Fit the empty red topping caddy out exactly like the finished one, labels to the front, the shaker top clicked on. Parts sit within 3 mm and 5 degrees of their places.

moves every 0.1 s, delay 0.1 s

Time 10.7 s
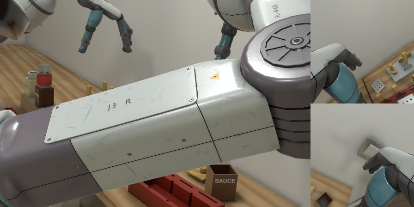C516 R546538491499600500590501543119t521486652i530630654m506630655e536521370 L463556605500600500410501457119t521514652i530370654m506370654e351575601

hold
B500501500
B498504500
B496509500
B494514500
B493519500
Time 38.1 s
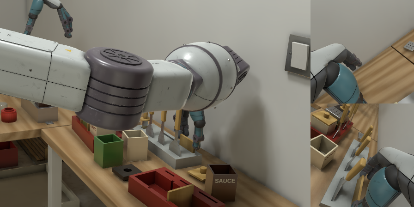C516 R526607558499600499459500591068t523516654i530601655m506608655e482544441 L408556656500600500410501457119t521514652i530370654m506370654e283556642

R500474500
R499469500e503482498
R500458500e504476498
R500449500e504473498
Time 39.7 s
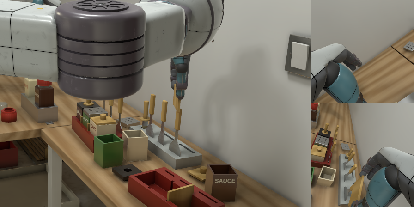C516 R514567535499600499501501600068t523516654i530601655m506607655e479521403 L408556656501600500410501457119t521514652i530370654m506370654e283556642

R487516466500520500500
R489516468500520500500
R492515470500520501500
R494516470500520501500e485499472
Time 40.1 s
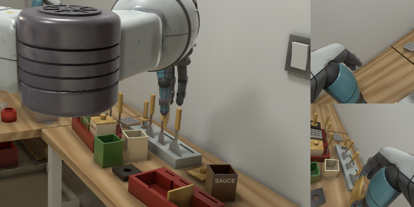C516 R508573521500600500529501596068t523516654i530601655m506607655e472522386 L408556656501600500410501457119t521514652i530370654m506370654e283556642

R496516471500520500500
R497515472500520500500
R498515473499520500500
R499515474499520500500
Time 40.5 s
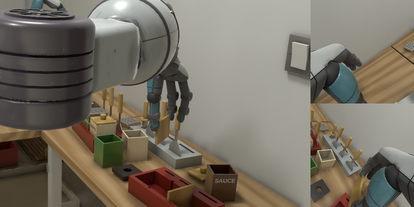C516 R506580509499600500555500584068t523516654i530601655m506607655e466522374 L408556656501600500410501457119t521514652i530370654m506370654e283556642

R500516475500520500500
R501518475500520500500
R501521476499519500500
R501524479499517499500e494505492
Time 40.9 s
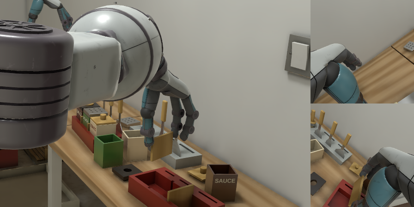C516 R506586499499600500576501565068t523516654i530601655m506607655e461525368 L408556656501600500410501457119t521514652i530370654m506370654e283556642

R500525487499511500500
R500521494500505500500
R500513498
hold
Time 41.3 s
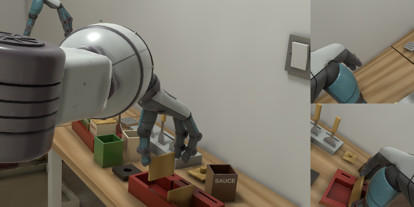C516 R506595493499600500586501551068t523516654i530601655m506607655e460527366 L408556656501600500410501457119t521514652i530370654m506370654e283556642

R500500500499500499500
hold
hold
hold
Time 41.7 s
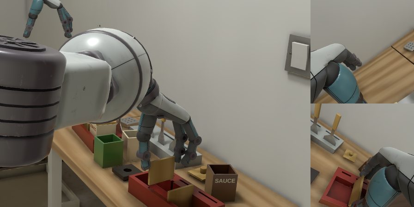C516 R506597493500600499586501551068t523516654i530601655m506607655e460528366 L408556656500600500410501457119t521514652i530370654m506370654e283556642

R501502500
R502504500
R501505500
R501504501
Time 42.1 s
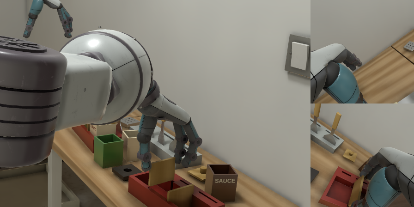C516 R507598493500600499586501551068t523516654i530601655m506607655e460528366 L408556656500600500410501457119t521514652i530370654m506370654e283556642

R500504501
R500504500
R500505500
R500504500
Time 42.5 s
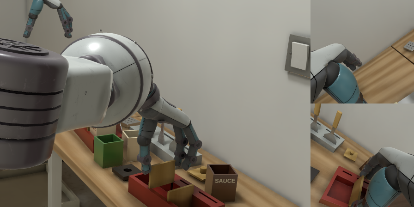C516 R507599493500600499586501551068t523516654i530601655m506607655e460529366 L408556656500600500410500457119t521514652i530370654m506370654e283556642

R500503500
hold
hold
hold
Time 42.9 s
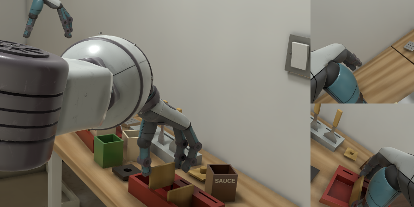C516 R507600493500600499586501551068t523516654i530601655m506607655e460529366 L408556656500600500410500457119t521514652i530370654m506370654e283556642

hold
R500504500
R500509500
R500513500
R500513500
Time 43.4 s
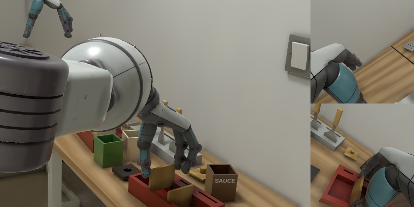C516 R507602493500600499586501551068t523516654i530601655m506607655e460530366 L408556656500600500410501457119t521514652i530370654m506370654e283556642

R500512500
R500511500
hold
R500502500
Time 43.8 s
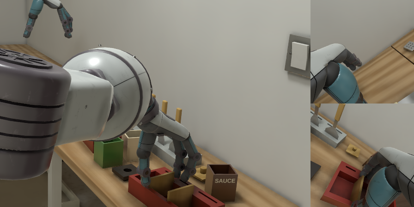C516 R507606493500600499586501551068t523516654i530601655m506607655e460532367 L408556656500600500410500457119t521514652i530370654m506370654e283556642

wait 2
Rt500504500i500496500
R500500500t500499500i500499500
Ri500501500m500501500
Rt500499500i500501500
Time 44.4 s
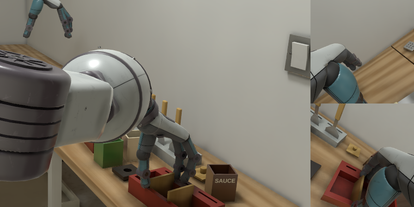C516 R507607493500600499586501551069t522515654i530602655m506608655e460532367 L408556656500600500410500457119t521514652i530370654m506370654e283556642

Rt500499500i500501500m500502500
R500499500i500501500m500502500
R500493500t500495500i500506500m500505500e500494499
R500485500t500492500i500507500m500505500e500491498
R500474500t499493500m500503500e499489497
R499468500i499502499m499500500e499489497
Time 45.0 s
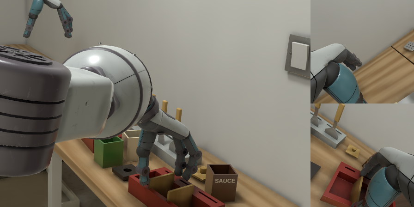C516 R507604493500600499586500551079t522511654i530607655m506612655e460530367 L408556656500600500410501457119t521514652i530370654m506370654e283556642

R501456500m500498500e499485497
R500453500m500497500e499484496
R500454500e499486497
R500463501e500488499
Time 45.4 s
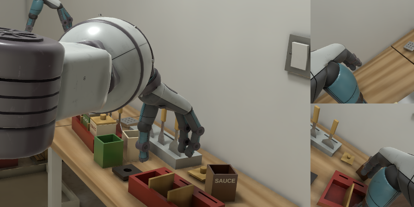C516 R507589493500600499586500551084t522507654i530609655m506612655e460525365 L408556656500600500410500457119t521514652i530370654m506370654e283556642

R500486500500500501500m500499500
R501505501
R500512500
hold
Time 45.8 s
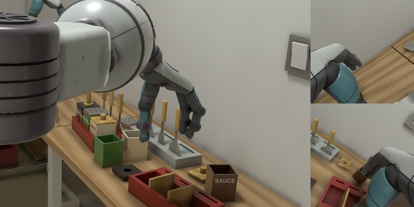C516 R507580493499600500586501551083t522506654i530609654m506610655e460522365 L408556656501600500410501457119t521514652i530370654m506370654e283556642

hold
R500500500
hold
R500499500t500499499i500498500m500498500
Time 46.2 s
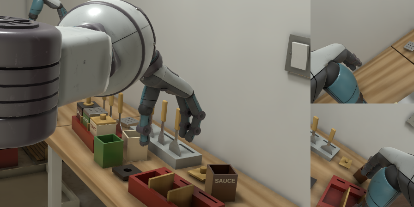C516 R507582493499600500586501551083t522506654i530609654m506610655e460523365 L408556656500600500410501457119t521514652i530370654m506370654e283556642

R500493500t500502499i500497500m500496500
R500486502500499500500t500503500
R497485510500494500500i500497500m500499500
R494490519500488500500t500508500i500494500m500497499
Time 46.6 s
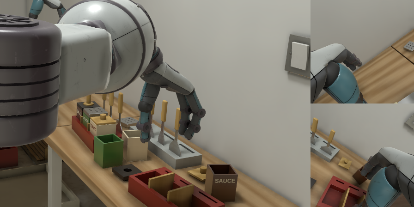C516 R507580493499600500586501551079t522508653i530607654m506607655e460522365 L408556656500600500410500457119t521514652i530370654m506370654e283556642

R492497526500483500500t500501500i501500500m500499500
R492503529500481500500i500501500e511499516
R491507530501480500500i500503500m500501500e511499517
R490508530501480500500
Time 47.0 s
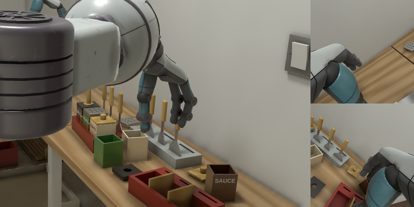C516 R504578502499600499573501568074t522511653i530605654m506605654e463522370 L408556656500600500410500457119t521514652i530370654m506370654e283556642

R490508529501481500500
R490509530501481500500
R491510530501480500500
R491510530500480501500
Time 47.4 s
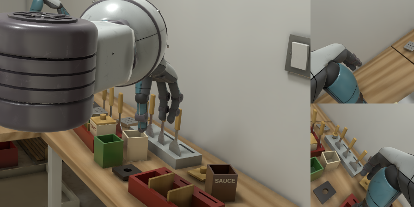C516 R500581514500600500552500585076t522510653i530606654m506606654e468523378 L408556656500600500410500457119t521514652i530370654m506370654e283556642

R491510530500481501500e513503525
R491509530501481500500
R491509530501481500500
R491509530500480500500
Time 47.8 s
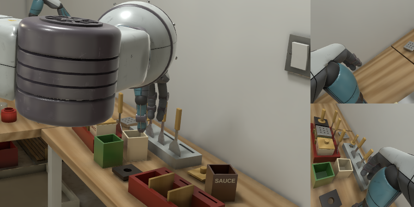C516 R496585526499600500527500596076t522510653i530606654m506606654e473525388 L408556656500600500410500457119t521514652i530370654m506370654e283556642

R490510530500480500500
R491510530500481500500
R490511530500481501500e510509533
R490512529500481501500e509509535
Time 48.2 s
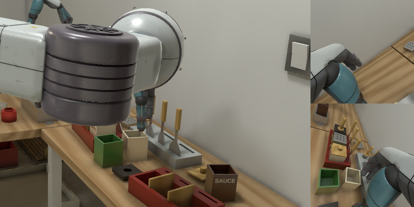C516 R493589538499600500499500600076t522510653i530606654m506606654e478529400 L408556656500600500410500457119t521514652i530370654m506370654e283556642

R491514528500481500500e507512533
R492515526501483500500e506512533
R494517519500488500500e504512526
R497514512500493500500
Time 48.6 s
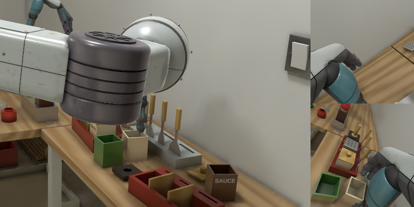C516 R489593548499600499476500597076t522510653i530606654m506606654e481533414 L408556656500600500410500457119t521514652i530370654m506370654e283556642

R499509505500497500500
R499504501
hold
hold
